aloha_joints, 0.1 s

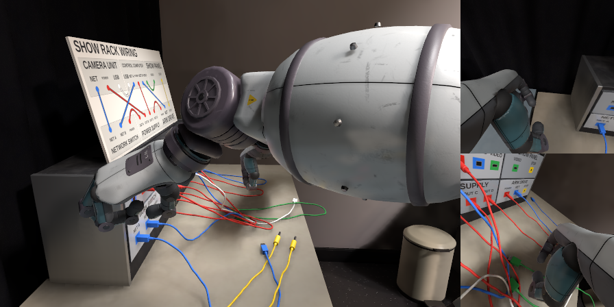R joints 120 38 -104 107 65 -107 147, 718 -189 903, 6 1 -100, 22 -97 0, 8, tips 24 38 133, 26 78 136, 9 54 93. L joints 125 60 -97 95 67 -49 80, 886 319 1041, 20 -43 -88, -91 -42 0, 21, tips 24 -29 133, 25 -87 135, 8 -54 93. Torso joints 420. Base. Camera 691 763 1275, 9 -96 -26, -100 -9 -1
[2.174, 1.042, -1.701, 1.655, 1.169, -0.848, 1.393, 0.18, 0.024, -0.029, 0.133, 0.025, -0.087, 0.135, 0.008, -0.054, 0.093, 2.095, 0.655, -1.813, 1.870, 1.127, -1.864, 2.569, 0.07, 0.024, 0.038, 0.133, 0.026, 0.078, 0.136, 0.009, 0.054, 0.093, 0.420, 0.000, 0.000, 0.000]

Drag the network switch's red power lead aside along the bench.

[2.176, 1.041, -1.700, 1.655, 1.170, -0.850, 1.392, 0.18, 0.024, -0.029, 0.133, 0.025, -0.087, 0.135, 0.008, -0.054, 0.092, 2.054, 0.637, -1.841, 1.918, 1.125, -1.859, 2.609, 0.07, 0.023, 0.037, 0.134, 0.026, 0.078, 0.136, 0.009, 0.054, 0.093, 0.419, 0.000, 0.000, 0.000]
